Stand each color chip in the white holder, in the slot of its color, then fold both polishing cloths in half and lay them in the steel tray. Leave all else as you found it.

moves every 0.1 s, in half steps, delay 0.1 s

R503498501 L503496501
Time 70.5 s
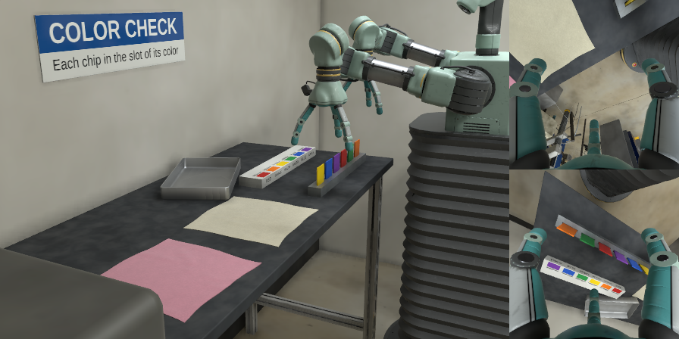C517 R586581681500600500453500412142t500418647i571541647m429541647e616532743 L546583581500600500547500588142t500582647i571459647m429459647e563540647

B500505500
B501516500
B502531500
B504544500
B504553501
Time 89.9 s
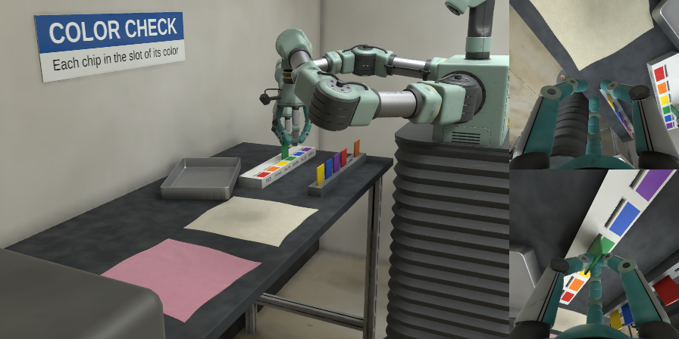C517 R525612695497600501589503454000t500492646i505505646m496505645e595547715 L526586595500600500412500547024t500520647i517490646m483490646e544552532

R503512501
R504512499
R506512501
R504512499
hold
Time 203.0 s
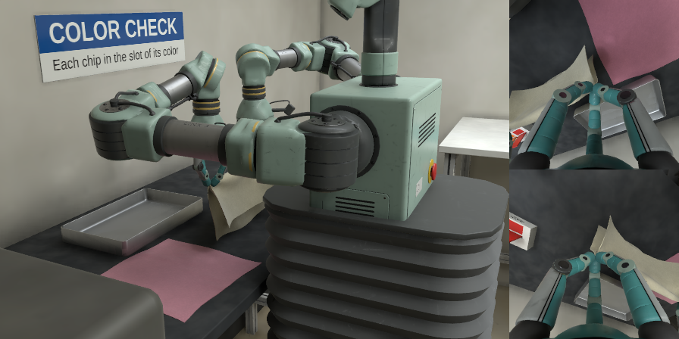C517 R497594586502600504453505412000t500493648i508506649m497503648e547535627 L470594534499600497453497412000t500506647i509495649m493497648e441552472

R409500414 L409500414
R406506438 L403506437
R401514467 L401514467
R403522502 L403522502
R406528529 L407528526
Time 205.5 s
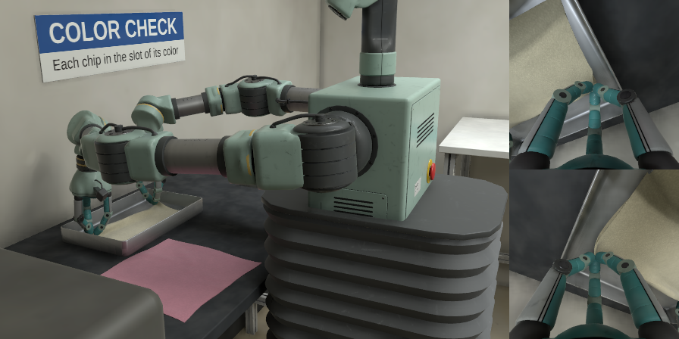C517 R429626596495600507453504412000t500493648i507506649m497503648e503558595 L402627544491600500453496412000t500506647i509495649m493497648e445565483

R502498499
R504496499501500502500
hold
L503498498
hold
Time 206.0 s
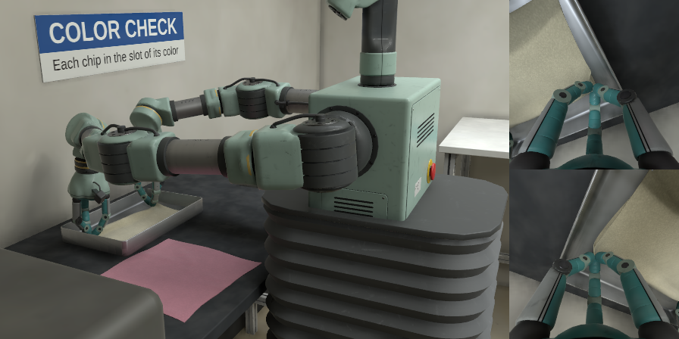C517 R429627597494600508453504412000t500493648i507506649m497503648e503558595 L402627544491600501453497412000t500506647i509495649m493497648e445565484

hold
R505498497
R509498499 L509498499
hold
hold
hold
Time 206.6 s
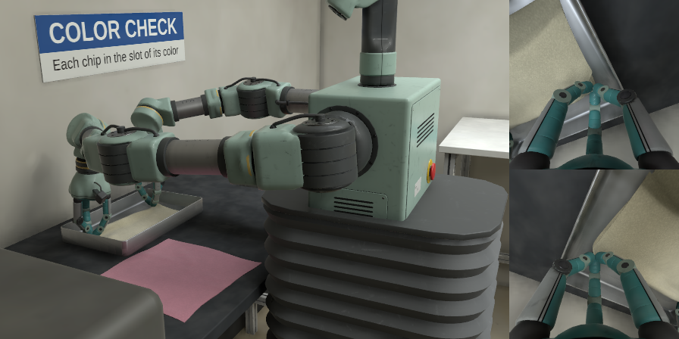C517 R429627597494600508453504412000t500493648i507506649m497503648e503558595 L402627545491600501453497412000t500506647i509495649m493497648e445565483

L503496498
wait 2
Rt500512494i485490491m512492492 Lt500491495i484509490m514507491
Rt500503496i494495494m503497495 Lt500499498i492504494m506502495
Rt500492498i505501497m491504498 Lt500510499i504498497m495495498
Rt500487498i511505498m486508499 Lt500514500i509495498m489492499
Rm487508501 Lt500515501i510494499m488491500
Rm491505501 Lt500508501i507495500m491494501
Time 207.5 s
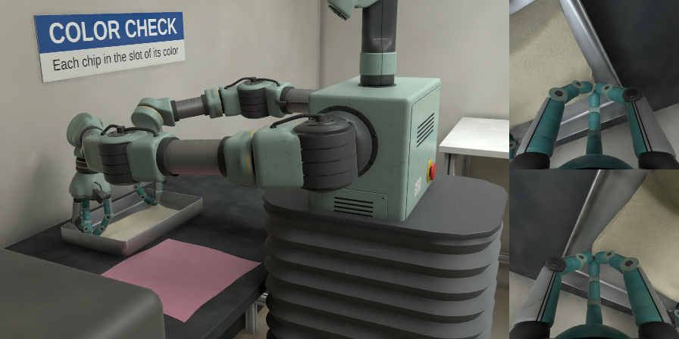C517 R429627597494600508453504412014t500483646i513508646m488507646e503558595 L402627545491600501453497412015t500517646i514492646m487493646e445565483

Li503498500m497498500
hold
R503492498t500494500i506503500m494503500 L501494494t500509500i505497500m495497500
R503484498i505503500 L501486494t500511500
R505466497 L501468494t500512500
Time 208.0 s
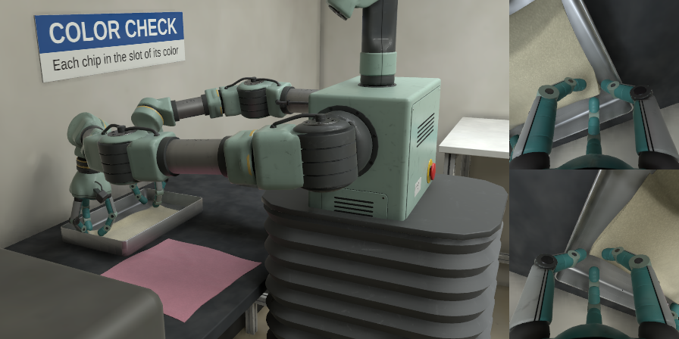C517 R429626597494600508453504412033t500475646i521512646m479512646e503558595 L403626545491600501453496412033t500523645i521488646m479487646e445565484

R505442497 L503446493t500510501m498499500
R513424484t500493500i506503500m494504500 L508428483t500514501i506497500m494497500
R530424456499502498500t500485500i513507500m487507500 L526422456t500521500i513493500m487493500
R552438427t500485500i513508500m487508500 L544436425499502498500t500513500i513493500m487493500e469478407
R570464403498504497500m491505500 L558460396498504497500t500503500m491495500
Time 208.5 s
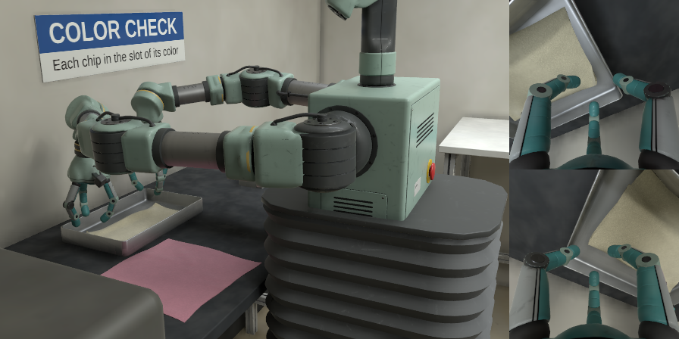C517 R432614592494600508452504412060t500461646i533519647m467519647e506549599 L405614540491600501453496412065t500546646i533481647m467481647e441558475

R580484389i504503500 L566482383
R582496385497504495500 L569494377498504494500t500497500
R584500384 L571500376498504494500t500498500
R583500382497504495500 L571502376
R583502382497504495500 L571502376497504495500
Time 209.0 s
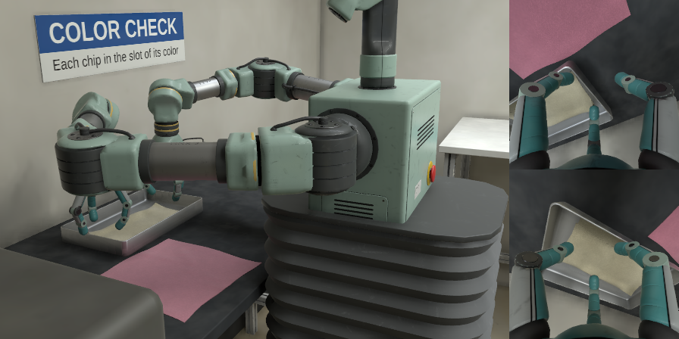C517 R449612568496600506450504413069t500457646i536521647m464521646e510547603 L418613515493600500451497413069t500543646i537479646m463479647e438559446

R584502384497504495500 L572502377497504495500
R584502384497502495500 L572502377496504493500
R584500384497502495500 L570502378497504495500
R582500385497502495500 L570500378497504495500
R582502385497504495500 L569500380497504495500
